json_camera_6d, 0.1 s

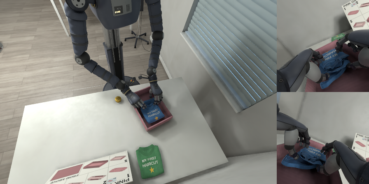R 32 100 929, 56 67 49, 40 30 -87, 46, tips 15 16 125, 23 77 125, 6 77 125, -10 40 66, -21 40 59. L 110 69 953, -11 85 52, -44 -51 74, 46, tips 15 -16 124, 21 -77 126, 4 -77 125, -12 -78 121, -28 -80 109. Base. Camera 1677, 5 -53 -85
{"right": {"position": [0.032, 0.100, 0.929], "rotation": [0.731, -0.676, 0.096, 0.395, 0.305, -0.867], "gripper": 0.046, "thumb": [0.015, 0.016, 0.125], "index": [0.023, 0.077, 0.125], "middle": [0.006, 0.077, 0.125], "ring": [-0.010, 0.040, 0.066], "little": [-0.021, 0.040, 0.059]}, "left": {"position": [0.110, 0.069, 0.953], "rotation": [-0.890, 0.153, -0.430, -0.444, -0.510, 0.737], "gripper": 0.046, "thumb": [0.015, -0.016, 0.124], "index": [0.021, -0.077, 0.126], "middle": [0.004, -0.077, 0.125], "ring": [-0.012, -0.078, 0.121], "little": [-0.028, -0.080, 0.109]}, "base": [0.000, 0.000, 0.000]}

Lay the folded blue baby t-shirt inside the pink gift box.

{"right": {"position": [0.028, 0.091, 0.931], "rotation": [0.731, -0.676, 0.096, 0.395, 0.304, -0.867], "gripper": 0.046, "thumb": [0.015, 0.016, 0.125], "index": [0.024, 0.078, 0.125], "middle": [0.006, 0.077, 0.125], "ring": [-0.010, 0.040, 0.066], "little": [-0.021, 0.039, 0.059]}, "left": {"position": [0.105, 0.060, 0.954], "rotation": [-0.890, 0.153, -0.430, -0.444, -0.510, 0.737], "gripper": 0.046, "thumb": [0.015, -0.016, 0.124], "index": [0.021, -0.077, 0.126], "middle": [0.004, -0.078, 0.125], "ring": [-0.013, -0.078, 0.121], "little": [-0.027, -0.080, 0.109]}, "base": [0.000, 0.000, 0.000]}
